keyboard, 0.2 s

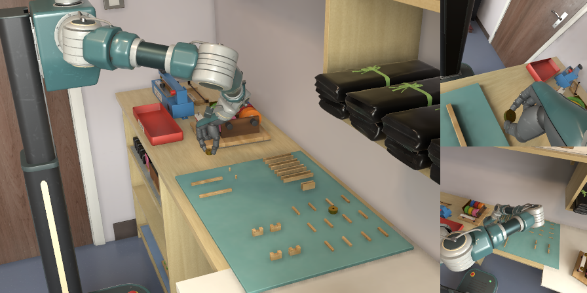R -69 755 1589, 0 100 -2, -77 2 64, 11, tips 15 28 124, 15 62 125, 7 45 63, -10 42 56, -22 41 51. Base. Camera 833, -2 43 90, 100 4 0

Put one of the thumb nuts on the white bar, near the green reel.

> a6 r6 w46 q1 x11
